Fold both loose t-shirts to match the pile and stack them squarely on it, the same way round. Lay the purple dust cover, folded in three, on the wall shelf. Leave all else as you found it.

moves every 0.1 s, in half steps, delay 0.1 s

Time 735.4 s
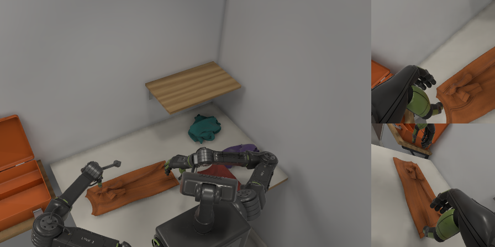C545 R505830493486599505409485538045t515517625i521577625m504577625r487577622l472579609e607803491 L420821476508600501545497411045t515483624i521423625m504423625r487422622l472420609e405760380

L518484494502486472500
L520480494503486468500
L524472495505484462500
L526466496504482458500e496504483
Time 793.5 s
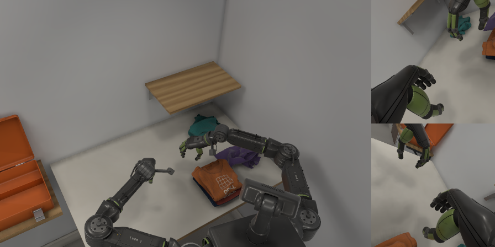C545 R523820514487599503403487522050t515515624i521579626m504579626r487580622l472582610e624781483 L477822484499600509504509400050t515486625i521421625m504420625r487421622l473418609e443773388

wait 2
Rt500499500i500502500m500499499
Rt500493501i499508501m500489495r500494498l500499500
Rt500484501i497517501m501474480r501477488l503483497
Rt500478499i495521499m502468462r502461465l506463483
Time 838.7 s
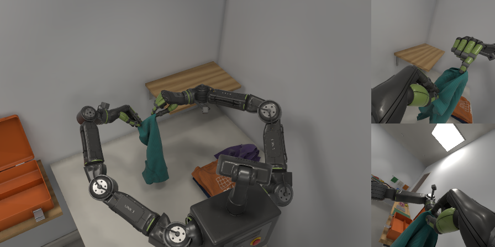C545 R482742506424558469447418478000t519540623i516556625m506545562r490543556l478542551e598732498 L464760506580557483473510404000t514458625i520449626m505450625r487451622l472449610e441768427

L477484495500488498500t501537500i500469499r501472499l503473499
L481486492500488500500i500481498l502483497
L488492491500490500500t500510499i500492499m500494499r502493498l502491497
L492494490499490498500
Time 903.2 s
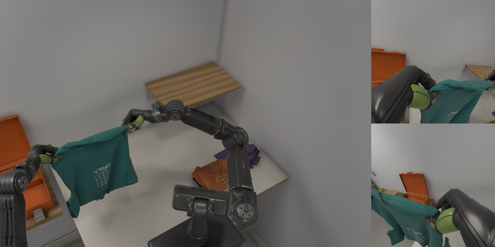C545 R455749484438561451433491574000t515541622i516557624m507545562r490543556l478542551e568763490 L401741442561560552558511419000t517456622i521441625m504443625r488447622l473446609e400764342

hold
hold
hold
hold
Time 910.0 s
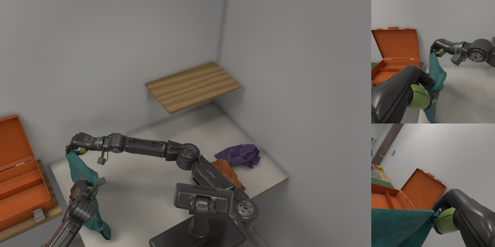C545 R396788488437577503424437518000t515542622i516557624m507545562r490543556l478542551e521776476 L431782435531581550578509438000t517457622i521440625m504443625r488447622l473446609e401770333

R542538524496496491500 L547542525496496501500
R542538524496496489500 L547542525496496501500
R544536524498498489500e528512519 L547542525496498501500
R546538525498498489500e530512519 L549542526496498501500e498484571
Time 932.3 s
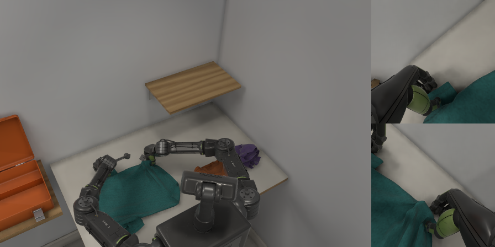C545 R473858536500600500446500584021t515529624i521564625m504566625r487565622l472567609e561795502 L418859514500600500554500416021t515470623i521435625m504433625r488436622l472434610e422793419

R506506493t500502500m500496500r500497500l500497500 L504506493t500499501i500503500m500505500
R506506493t500502501i500495500m500496500r500496500l500496500 L504506493t500499501i500504500m500505500r500504500l500504500
R506506493i500497500m500496500 L502506490t501499501i500504500
R506506493t500501501i500496500m500496500r500496500l500496500 L502506490t501499501i500504500m500505500r500504500l500505500
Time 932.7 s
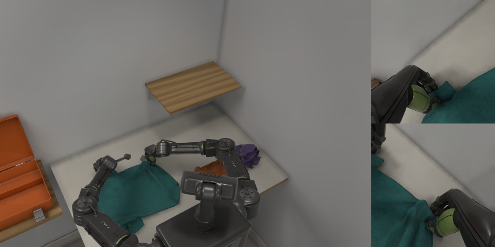C545 R474858535500600500446500584012t515534624i521560625m504562625r487561622l472563609e561795502 L418859514500600500553500416013t514466624i521439625m504439625r488439622l472437610e422793419

R505506495t500502501i500497500m500496500 L502506492t501498501i500504500m500504500r500503500
R505506495t501502501i500495500m500496500r500495500l500495500 L504506493t500498501i500505500m500505500r500505500l500506500
R506506493t501502501i500495500m500496500r500495500l500495500 L504506493t500498501m500505500r500505500l500506500
Rt500503500i500494500m500496500r500495500l500494500 L504506493t500497501i500505500m500505500r500505500l500506500
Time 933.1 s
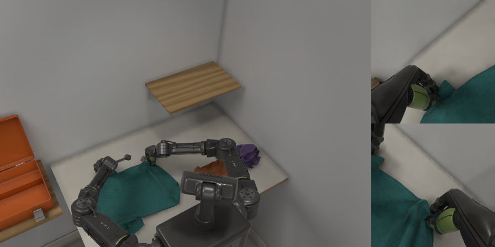C545 R474858535500600500446500584003t515538624i521556626m504557625r487556622l472558609e562795502 L419859513500600500554500416003t515461624i521443625m504444625r488444622l472443610e421793418

Rt500503500i500494499m500495500r500495500l500494500 Lt500497501i500505500m500505500r500505500l500506499
Rt500504500i500493498m500495500r500495500l500494500 Lt500496500i500506499m500506499r500505500l500505499
Rm500495500r500495500l501495500 Lt500494500i500508499m500507499r500505500
Rt501499500i499497499m500494500r500496500 Lt501497499m500505498r500504500
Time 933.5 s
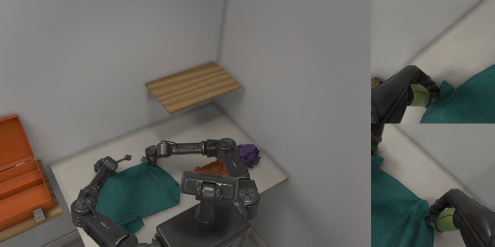C545 R475858534500600500446500584000t514540625i522554626m504553626r487550622l472551610e562795502 L419859512500600500554500416000t515459625i521445626m503447626r488450622l472450609e421792417

Rt501505499i499495499m500498499 Lt501490496i499508497
Rt502513496i498491497m501496497 Lt502479493i498514495m501509496
Rt503521492i499487495m501495496 Lt503474491i498516494m501510496
Rt503523491i499485494m501493496
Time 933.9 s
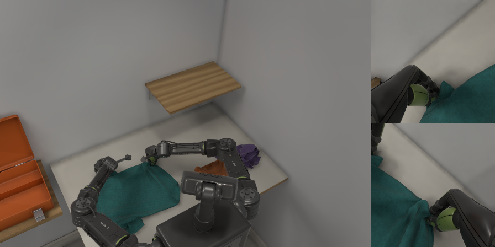C545 R475858534500600500446500584000t514540625i521554627m504552626r487547622l473549609e562795502 L419859512500600500554500416000t514458625i521447626m503449627r488453622l472451609e421792417

Lt503475490
Ri497486494 Li498512495
Lt503476491m503510496
L497508497
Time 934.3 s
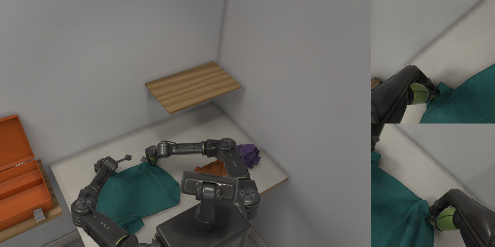C545 R475858534500600500446500584000t514541624i522553626m504552626r487547622l473549609e562795502 L419859512500600500553500415000t513456625i519451625m502450626r488453622l472451609e421793417

R504506499 L495506505
L492506515m501509495
L489506522
L487504522
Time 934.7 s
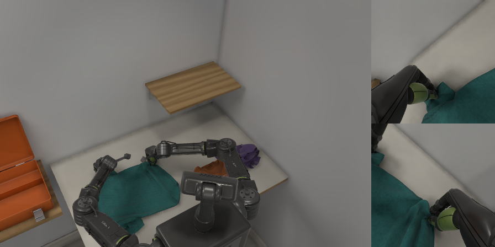C545 R475858534500600500446500584000t513542624i520554626m504553626r487547622l473549609e562795502 L417859515500600500554500416000t512457625i517450625m503450627r488453622l472451609e423793420

L489504520t505474490
L489502520
L489502522
L489502522
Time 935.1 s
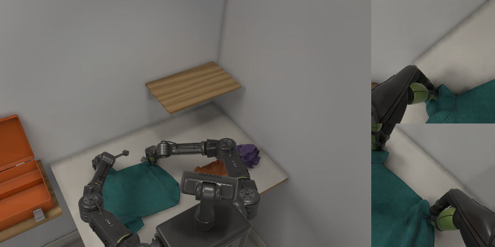C545 R475858534500600500446500584000t513542624i520554626m504553626r487547622l473549609e563795502 L415859520500600500554500416000t512457625i517450625m502450627r488453622l472451609e428794424

L489502520
L490502518
L493502511
hold
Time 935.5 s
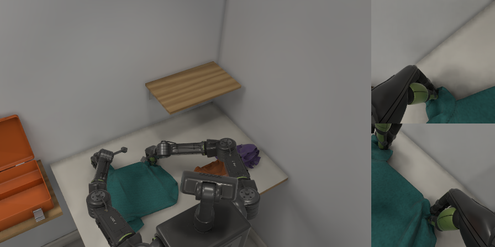C545 R475858534500600500446500584000t513542624i520554626m504553626r487547622l473549609e563795502 L413859524500600500553500415000t512457625i517450625m502450627r488453622l472451609e434795429

hold
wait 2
L500498498
L500492498t505478492i502511496m502507496r500499500l500499501
L501486496t503492497i502503499m501499498r500493500l499494501
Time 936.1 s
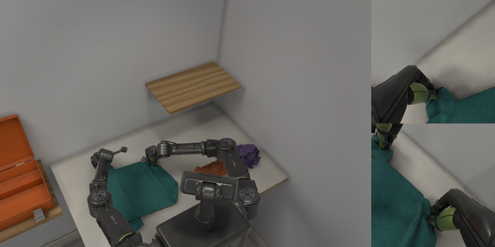C545 R475858534500600500446500584000t513542624i520554626m504553626r487547622l473549609e563795502 L413859524500600500553500415000t512457625i518450625m502450627r488453622l472451609e434795429

L501480496t502508500i503493500m501492498r500491500l500490501
L499478496t502502499i501497500m501498498r500495500l500496500
L501484496t503515499i501487500m501487499r500491500l501489500
L501492494t502524499i501473501m501483500r500481500l501478499
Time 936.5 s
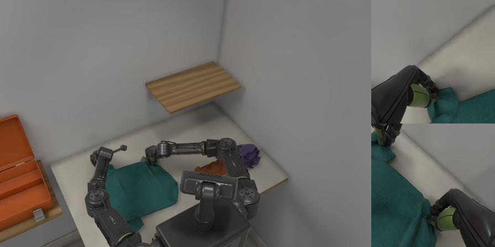C545 R475858534500600500446500584000t513542624i520554626m504553626r487547622l473549609e563795502 L413855524500600500554500416002t515462625i521445625m504444625r488445622l472442610e432793428

L502496490i500477501r500482500
L503496488t500514500i500485500m500486500r500489500
L501494488r500491500l500495500
L502494490r500494500l500498500
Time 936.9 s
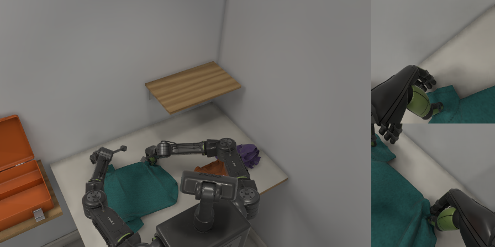C545 R475858534500600500446500584000t513542624i520554626m504553626r487547622l473549609e563795502 L413855522500600500554500416044t515483624i521423626m504425625r488428622l473422609e430793426

L502494490i500500499
L502496490
L500496490
L503496488
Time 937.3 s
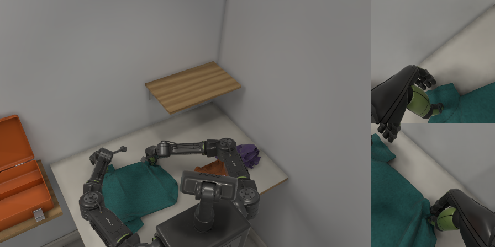C545 R475858534500600500446500584000t513542624i520554626m504553626r487547622l473549609e563795502 L413854520500600500554500416047t515484625i521423625m504422625r487422622l472420609e427792424

L503494488
L502494490
L500496492
L502498492
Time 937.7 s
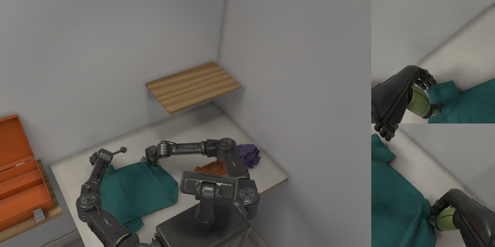C545 R475858534500600500446500584000t513542624i520554626m504553626r487547622l473549609e563795502 L413853518500600500554500416047t515484625i521423625m504422625r487422622l472420609e425792422

L501506494
L502514499
L502518499
L502516499
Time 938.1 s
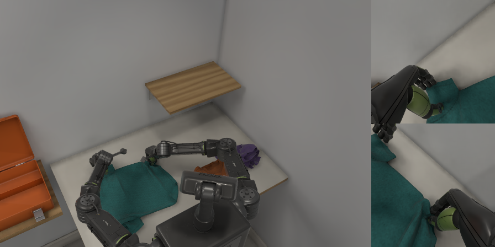C545 R475858534500600500446500584000t513542624i520554626m504553626r487547622l473549609e563795502 L413856518500600500554500416047t515484625i521423625m504422625r487422622l472420609e425793422

hold
L500502500
hold
hold
